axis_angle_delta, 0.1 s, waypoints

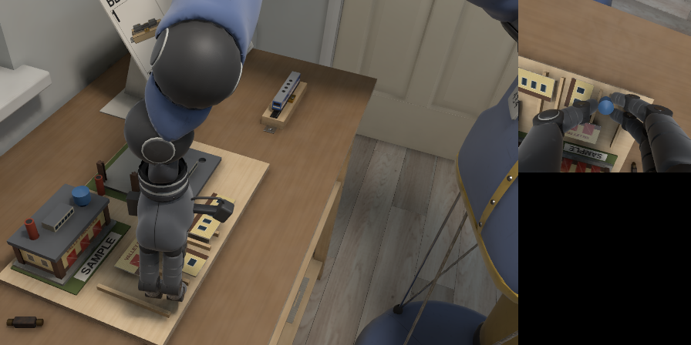R 677 215 49, 0 -1 -100, 6 100 -1, 19, tips 0 -22 176, 15 20 178, -15 20 178. Camera 562 670 667, 0 -74 -67, -100 -6 6

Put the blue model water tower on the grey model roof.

position: 0.0 0.0 0.0; rotation: 0.53 0.50 0.68 0.7; gripper: 1.7; thumb: 0.0 0.1 0.0; index: 0.0 -0.2 0.0; middle: 0.0 -0.2 0.0
